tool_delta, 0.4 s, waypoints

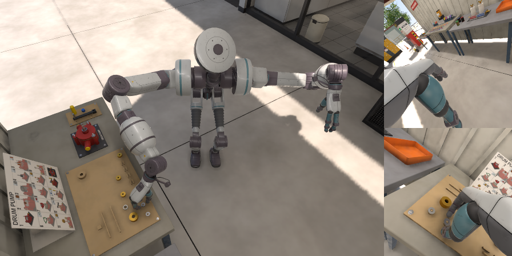R -257 1208 539, -2 100 -2, -79 -3 -61, 17, tips 22 32 154, 23 85 155, 9 54 93. L 707 971 909, 0 100 0, -2 0 100, 119, tips 21 14 152, 30 -130 154, 6 -130 154. Base. Camera 1230, 0 75 66, 100 0 0

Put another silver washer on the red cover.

R500500501500500499489t500509499i500494500m500500500 L500500500 B500500500
